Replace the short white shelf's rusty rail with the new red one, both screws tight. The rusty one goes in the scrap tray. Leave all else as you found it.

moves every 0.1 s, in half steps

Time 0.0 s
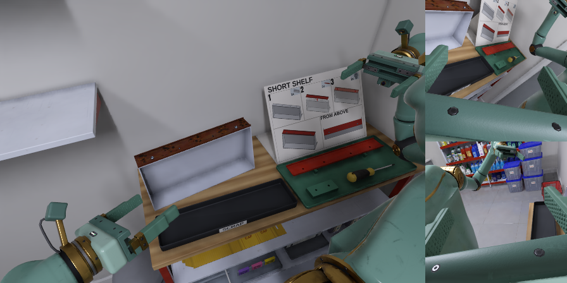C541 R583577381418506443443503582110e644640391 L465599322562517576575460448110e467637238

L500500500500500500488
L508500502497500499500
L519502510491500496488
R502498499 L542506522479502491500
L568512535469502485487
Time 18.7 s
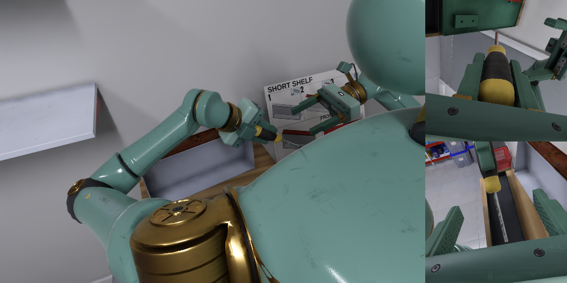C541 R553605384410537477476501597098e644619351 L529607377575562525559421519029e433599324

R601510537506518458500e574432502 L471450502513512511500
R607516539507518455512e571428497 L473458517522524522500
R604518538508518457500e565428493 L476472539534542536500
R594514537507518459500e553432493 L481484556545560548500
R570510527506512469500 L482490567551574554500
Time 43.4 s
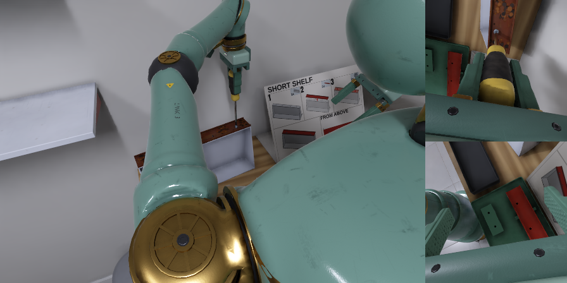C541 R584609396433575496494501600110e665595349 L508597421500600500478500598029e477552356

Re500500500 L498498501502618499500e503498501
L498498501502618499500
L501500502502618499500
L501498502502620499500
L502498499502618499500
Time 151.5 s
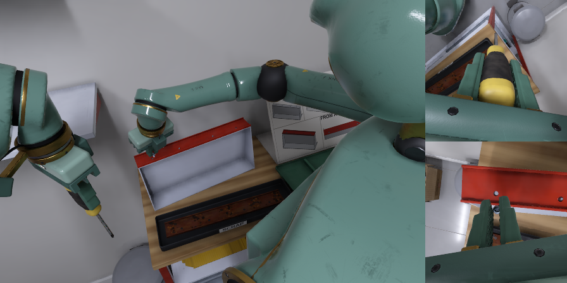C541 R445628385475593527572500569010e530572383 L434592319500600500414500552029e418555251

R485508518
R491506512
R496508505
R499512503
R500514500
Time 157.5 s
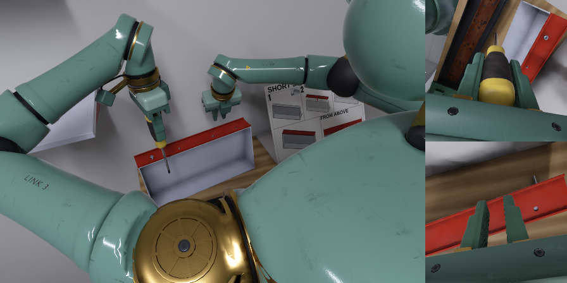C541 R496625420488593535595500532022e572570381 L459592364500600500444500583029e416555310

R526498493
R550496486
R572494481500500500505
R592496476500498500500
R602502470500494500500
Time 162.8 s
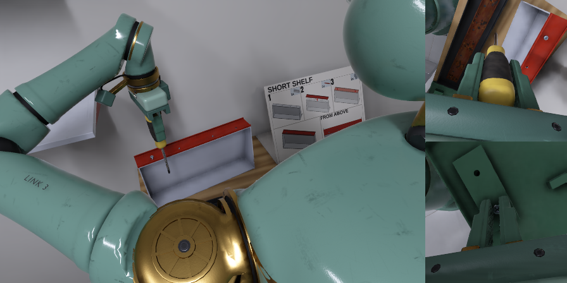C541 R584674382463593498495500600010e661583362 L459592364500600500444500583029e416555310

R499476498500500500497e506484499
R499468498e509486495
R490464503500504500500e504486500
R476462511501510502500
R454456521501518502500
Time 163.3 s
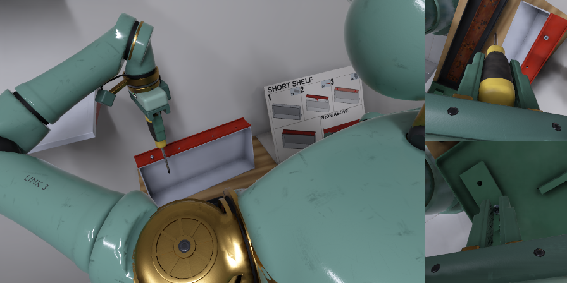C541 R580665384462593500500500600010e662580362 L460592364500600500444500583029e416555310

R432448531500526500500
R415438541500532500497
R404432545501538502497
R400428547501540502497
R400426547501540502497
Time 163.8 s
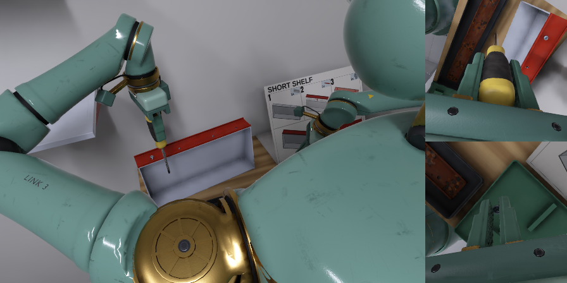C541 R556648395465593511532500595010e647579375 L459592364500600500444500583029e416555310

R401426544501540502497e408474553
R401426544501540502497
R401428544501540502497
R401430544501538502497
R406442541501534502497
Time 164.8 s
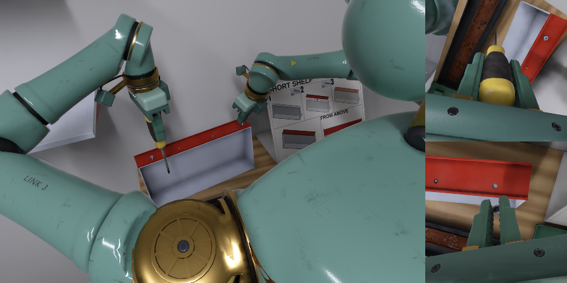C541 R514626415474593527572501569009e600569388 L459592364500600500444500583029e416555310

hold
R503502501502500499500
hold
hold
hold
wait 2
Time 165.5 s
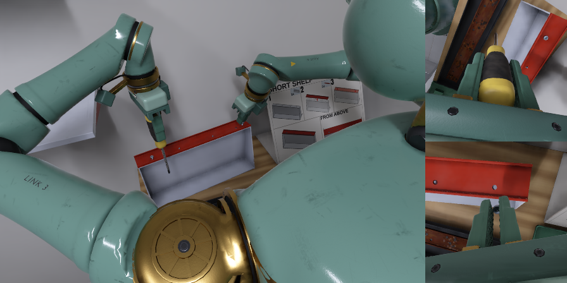C541 R514626415474593527572500569009e600569388 L459592364500600500444500583029e416555310

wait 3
R497502504
R492506507
R484510513
R479512521500500500500
R480512518
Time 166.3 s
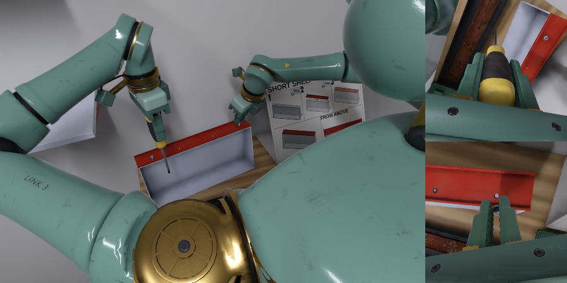C541 R512628417474593527572500569009e596570388 L459592364500600500444500583029e416555310

R488510511
R496510505
R498512501
R500514500
R500512500
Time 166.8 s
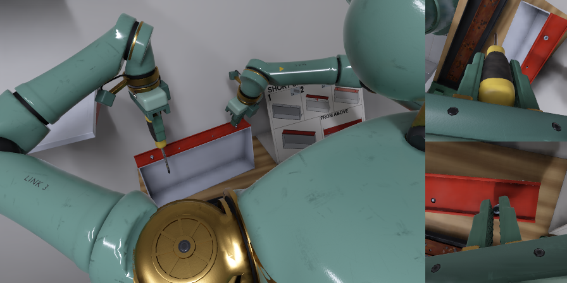C541 R509632420474593527572500569009e594573387 L459592364500600500444500583029e416555310

R502506499
R502502499
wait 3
R500500500500500500497
hold
R500500500500500500497
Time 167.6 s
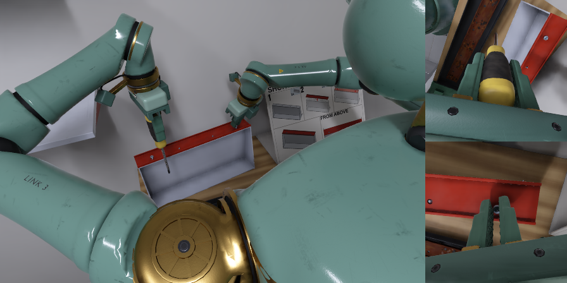C541 R509633420474593527572500569009e594573387 L459592364500600500444500583029e416555310

R500502500
R500504500500500500497
R499504498
hold
hold
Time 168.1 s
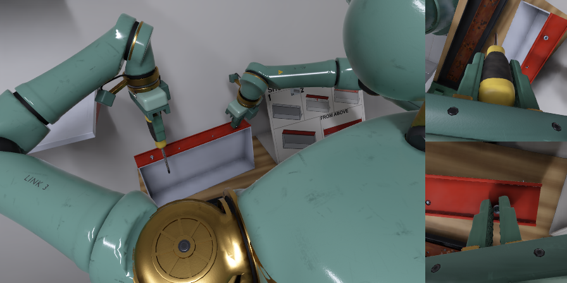C541 R509634420474593527572500569009e593574387 L460592364500600500444500583029e416555310

R499500498500500500497
R499500498500500500497
R499500498500500500509
hold
hold
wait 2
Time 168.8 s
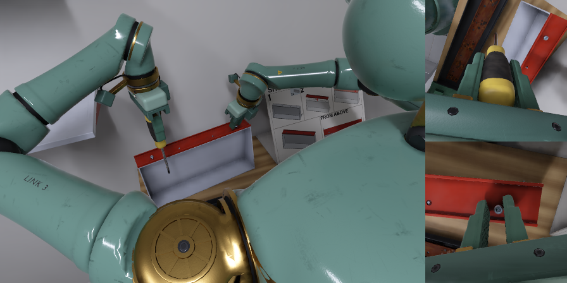C541 R509634420474593527572500569018e593574387 L459592364500600500444500583029e416555310

hold
R503492498
R503484494 L498498501
R506470490 L493498508500494500500
R511462487501498502500 L484500520500488500500
R525460484502492503500 L469500543500478500500
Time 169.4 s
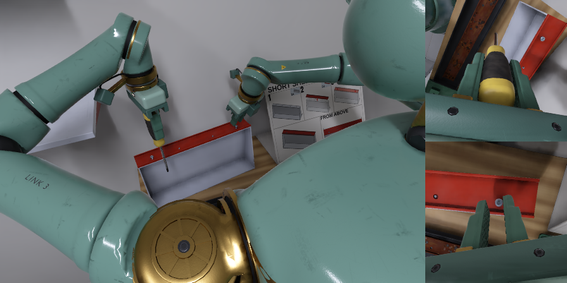C541 R510629418473592527572500570018e596571388 L458592366500600500441500581029e417555310

R543468478500486504508 L455500564500468500500
R565474477502478508500 L450500574500462500500
R584480474503472510509 L449502572503462501500
R598480470504466511500 L461500554503470501500
R602480468505464513509 L475498533501480502500
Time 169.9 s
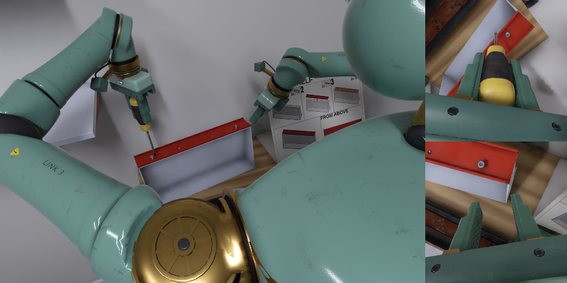C541 R525622413462589524558502581036e621569387 L446593383501600499421501561029e420554318

R602482466505464513500 L488498516
R604482465504464511509
R605482467504464511500
R604480465502464512500 L499498498
R604480465502464512500
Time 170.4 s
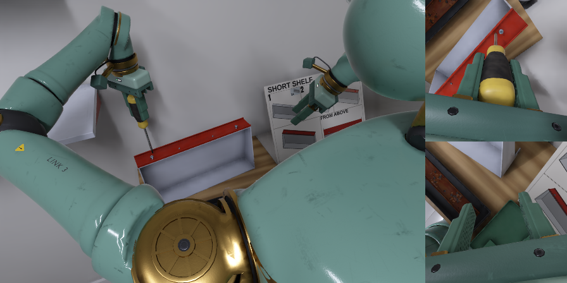C541 R556616403444582512526503596054e654571371 L443593386500600500417500556029e421554319

R602480466505462513500
R596482467504464511500
R588482469501468511500
R569488475500476509500
R546492484501484506500
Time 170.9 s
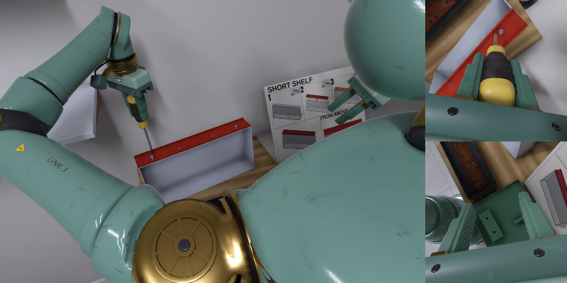C541 R579611395434575499498500600054e672569351 L444593386500600500417500556029e421554319

R523496492
R508498498498496501500
hold
R500500500500500500500
hold
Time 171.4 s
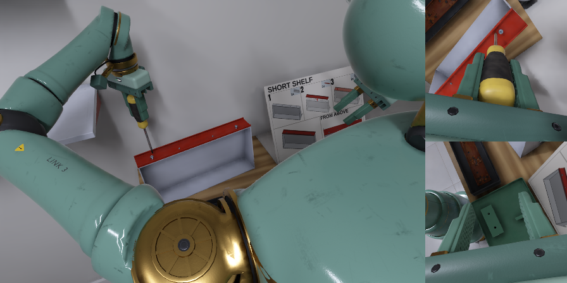C541 R582610395433574496494501600054e673569349 L443593386500600500417500556029e421554319

hold
L495508503502538499500
L489516509503576501500
L489516509501590502500
L490512506501590502500
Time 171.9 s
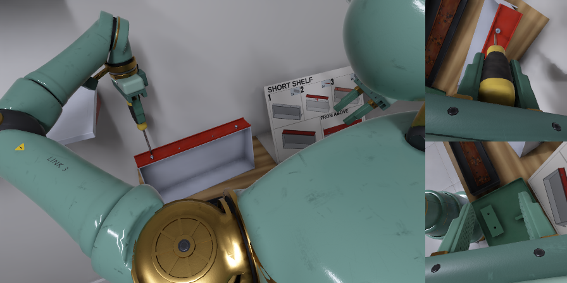C541 R582611395433574496494500600054e673569349 L442596387500600500449500586029e421554319

L495508503500590500500
L497504504500586500500
L499506503500554500500
L498510501
L499512498502502499500
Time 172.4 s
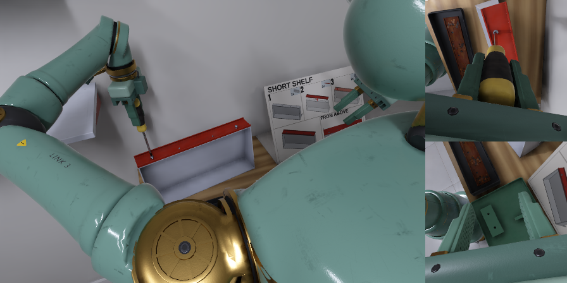C541 R582611395433574496494500600054e673569349 L441598388500600500504500600029e421553320

L499510498502504499500
L500508500501526502500
L501508502501550502500
L499508503501578502500
L499508503500598500500
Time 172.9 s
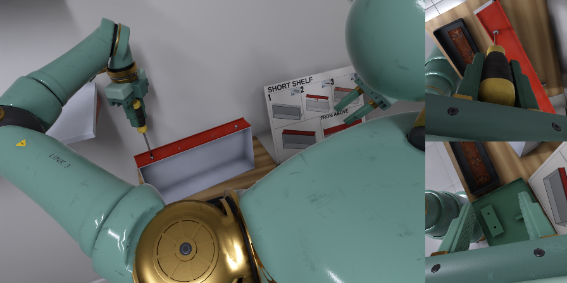C541 R582611395433574496494500600054e673569349 L441599388500600500538500592029e421552319

L499508503500606500500
L501508502501608502500
L501508502501608502500
L501508502501608502500
L500508500500608500500
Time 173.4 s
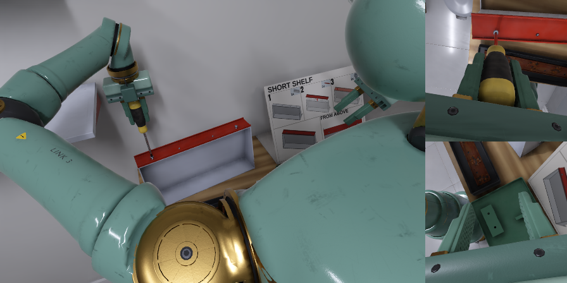C541 R582611394433574496494500600054e673569349 L441599388500600500598500519029e422549319

L500508500500610500500
L500508500501608502500
L502508499501608502500
L500508500501608502500
L500508500500608500500
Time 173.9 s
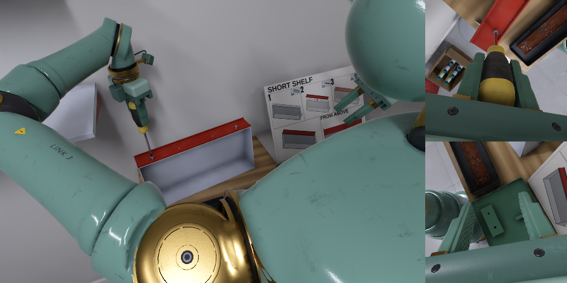C541 R582610394433574496494500600054e673569349 L442599388500600500569500427029e423547319

L499508498500608500500
L499508498501610502500
L499508498501610502500
L499508498500608500500
L497508499500608500500
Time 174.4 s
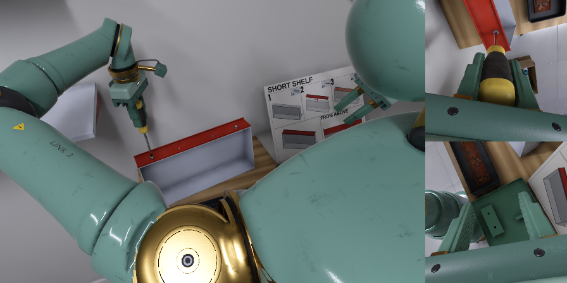C541 R582610394433574496494500600054e673569349 L442599388500600500485500401029e423544318

L497508499500602500500
L499508498501564502500
L500508500501524502500
hold
hold
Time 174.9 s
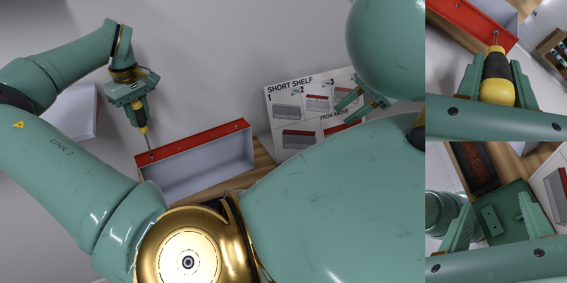C541 R582610394433574496494500600054e673569349 L442599388500600500433500426029e423543318

L498498501
L498490501502492499500
L498488501502450499500
L500492500500406500500
L503498501500386500500
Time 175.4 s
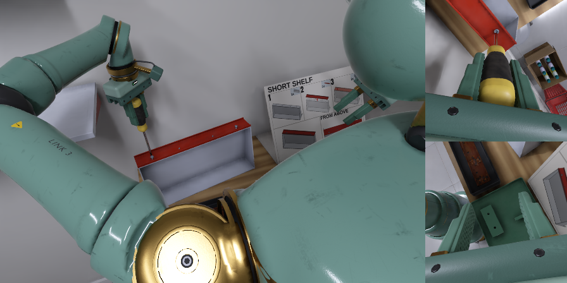C541 R582610395433574496494500600054e673569349 L442597388500600500463500407029e423543318

L501498502500384500500
L499498503499384498500
L498500501499382498500
L498500501500382500500
L498500501500382500500
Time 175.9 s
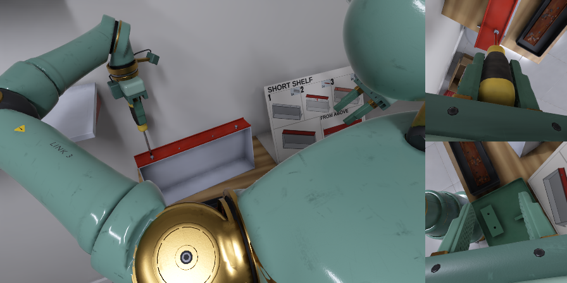C541 R582610395433574496494500600054e673569349 L442598389500600500557500418029e423546319

L498498501500382500500
L497498499500382500500
L498498497500382500500
L499498498500382500500
L499500498500382500500
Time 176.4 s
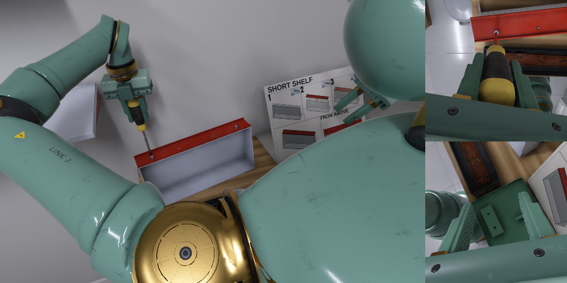C541 R582610395433574496494500600054e673569349 L441597389500600501599500513029e422549319

L497500499500382500500
L498500497499382498500
L500498496499382498500
L500498496500382500500
L500498496500382500500
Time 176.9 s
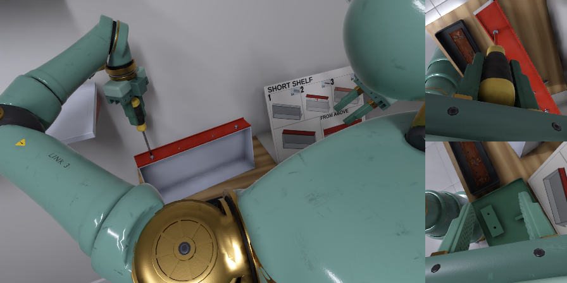C541 R582611395433574496494500600054e673569349 L441597388500600501523499597029e421553319

L501500497499382498500e499510503
L501500497499382498500
L503500496499382498500
L503498496499390498500
L501498497499430498500
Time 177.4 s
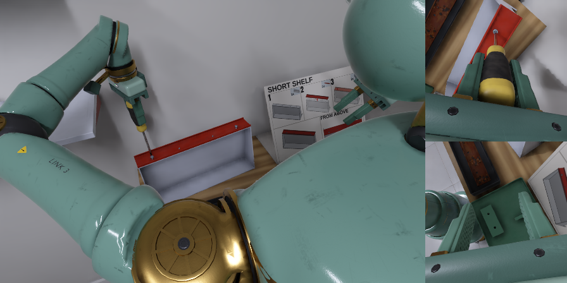C541 R582610395433574496494500600054e673569349 L441597387500600501425500567029e421556320

hold
L500500500500496500500
hold
L502498499
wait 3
L502500499
hold
hold
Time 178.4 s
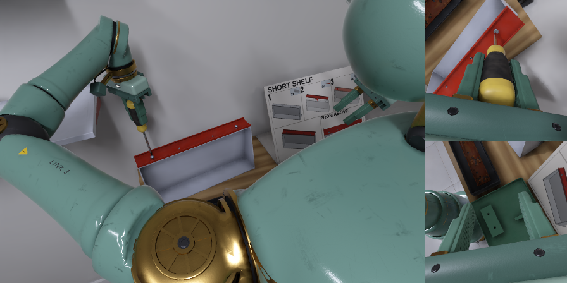C541 R582611395433574496494500600054e673569349 L441598388500600500418500558029e421557320

L500498500
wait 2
L501500497
L500504496
L498510497
L499512498500526500500
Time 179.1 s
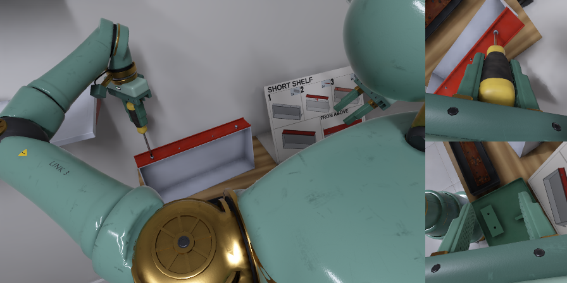C541 R582610395433574496494500600054e673569349 L441599387500600501419500559029e421557319

L498506501501572502500
L499506503501606502500
L499504503501618502500
L499504503501618502500
L499504503500618500500
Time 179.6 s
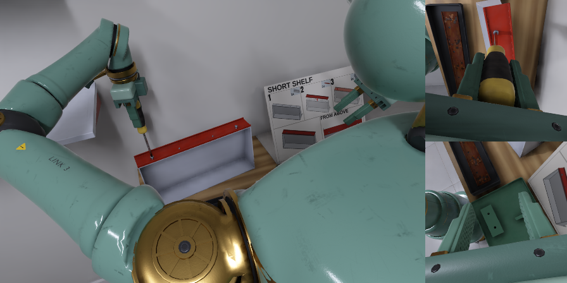C541 R582611395433574496494500600054e673569349 L441599388500600500504500600029e421554319

L499504503501620502500
L501504502501620502500
L501504502501620502500
L501504502500620500500
L501504502500618500500
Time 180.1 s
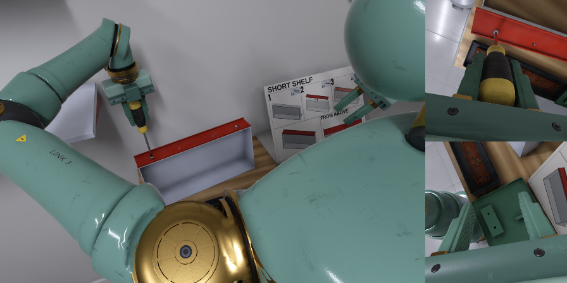C541 R582611395433574496494500600054e673569349 L441599388500600500591500541029e422551319

L501504502500618500500
L503504501501620502500
L502504499501620502500
L502504499500620500500
L500504500500620500500
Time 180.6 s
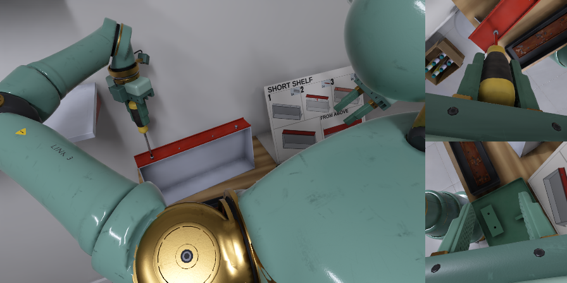C541 R582610395433574496494500600054e673569349 L442599388500600500585500447029e423547319

L501504497500620500500
L501504497502618499500
L499504498500618500500
L499504498500620500500
L499504498501620502500
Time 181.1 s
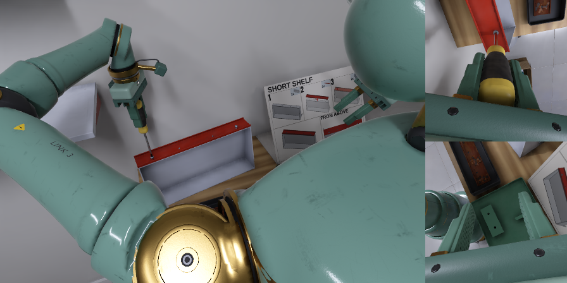C541 R582611395433574496494500600054e673569349 L442599388500600500480500402029e423545319

L499504498501620502500
L499500498500594500500
L497492499500546500500
L498488501500486500500
L500490500500428500500
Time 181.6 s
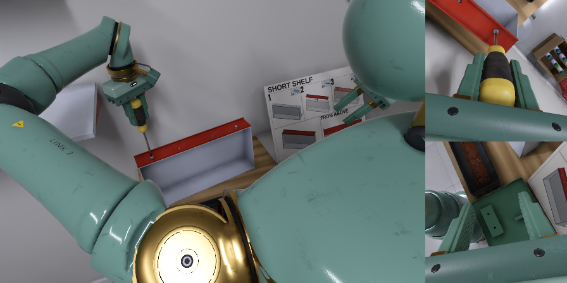C541 R582611395433574496494500600054e673569349 L442598388500600500445500417029e423543318

L502496499500394500500
L501498502500384500500
L499500503500382500500
L498500501500382500500
L500498500502382499500
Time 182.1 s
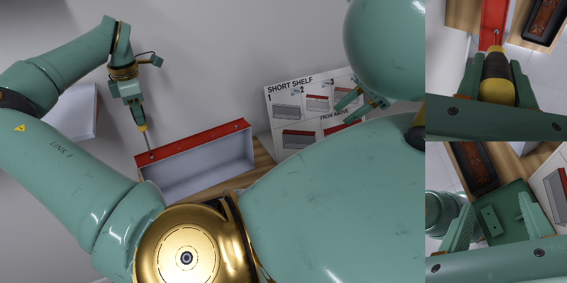C541 R582611395433574496494500600054e673569349 L442598388500600500537500407029e423545319

L500498500500382500500
L497498499500382500500
L498500501500382500500
L499500498500382500500
L499498498500382500500
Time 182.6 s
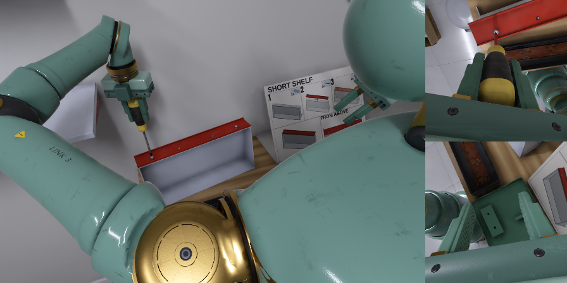C541 R582611395433574496494500600054e673569349 L441598388500600500600500502029e422548319

L499498498500382500500
L499498498499382498500
L499500498499382498500e498508501
L498500497500382500500
L500498496500382500500
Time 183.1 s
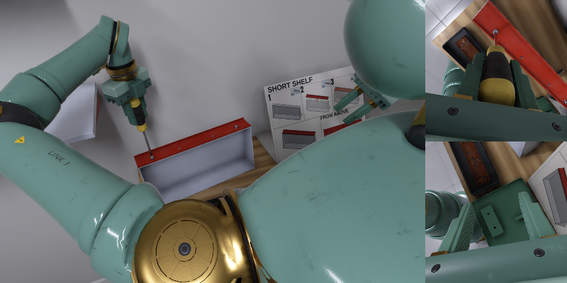C541 R582611395433574496494500600054e673569349 L441598388500600501544499590029e422551319

L500500496499382498500
L501498497499382498500
L501500497497382499500
L501498497497382499500
L502498499500382500500
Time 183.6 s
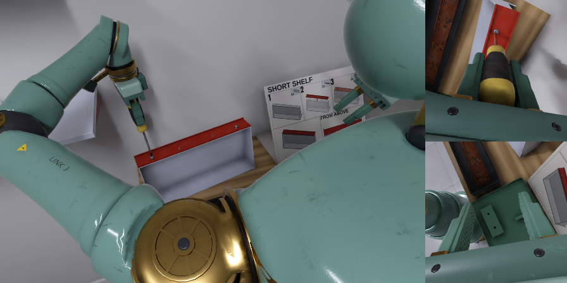C541 R582611395433574496494500600054e673569349 L441598388500600500440500580029e421555320

L502498499500408500500
L501500497500454500500
hold
hold
hold
hold
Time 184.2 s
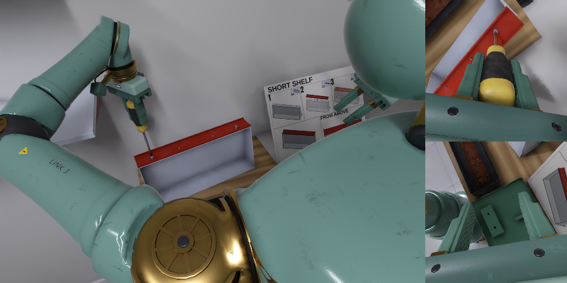C541 R582611395433574496494500600054e673569349 L441598387500600500418500558029e421557320

L501502497
L501508497
L502512499500508500500
L500508500500548500500
L498504501500592500500
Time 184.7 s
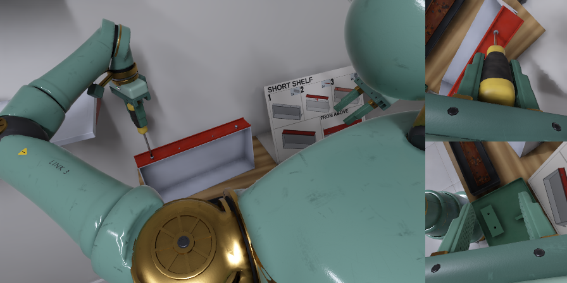C541 R582610395433574496494500600054e673569349 L441599387500600501428499569029e421557319

L498504501500614500500
L499504503500618500500
L499504503500620500500
L501504502500620500500
L501504502501620502500
